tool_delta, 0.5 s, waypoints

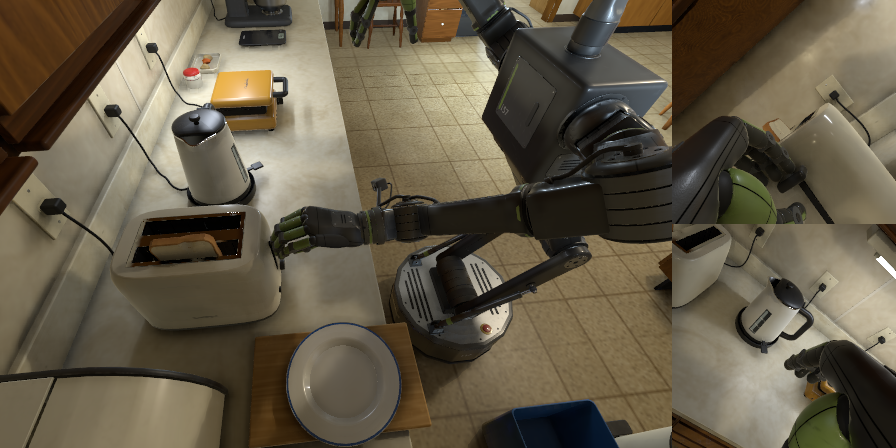R 102 263 714, 0 100 0, -99 0 -10, 96, tips 15 -12 123, 21 106 124, 4 106 125, -13 107 122, -28 104 102. L -85 481 355, -73 67 -8, 67 74 8, 29, tips 15 -25 124, 21 -69 125, 4 -69 125, -12 -69 121, -27 -71 109. Camera 636, 0 77 64, 100 -1 0

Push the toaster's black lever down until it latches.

R500500500500500500500 L500545543500500499501t500500500l500500500
